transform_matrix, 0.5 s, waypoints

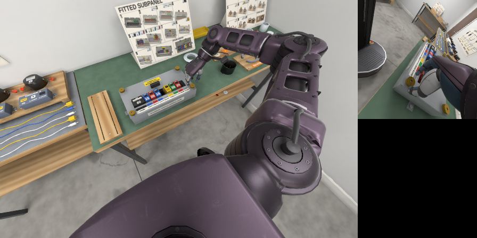R 446 -308 947, 0 0 -100, 0 100 0, 21, tips 12 16 104, 12 62 106, 6 37 62, -8 34 55, -18 33 50. Base. Camera 107 -36 1377, 41 -23 -88, -50 -87 0
matrix: -1.000 0.003 0.000 0.446 0.003 1.000 0.005 -0.308 0.000 0.005 -1.000 0.947; gripper: 0.021; thumb: 0.012 0.016 0.104; index: 0.012 0.062 0.106; middle: 0.006 0.037 0.062; ring: -0.008 0.034 0.055; little: -0.018 0.033 0.050
base: 0.000 0.000 0.000

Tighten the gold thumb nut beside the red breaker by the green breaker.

matrix: -1.000 0.004 -0.003 0.445 0.004 1.000 -0.001 -0.308 0.003 -0.001 -1.000 0.938; thumb: 0.012 0.016 0.105; ring: -0.008 0.033 0.055
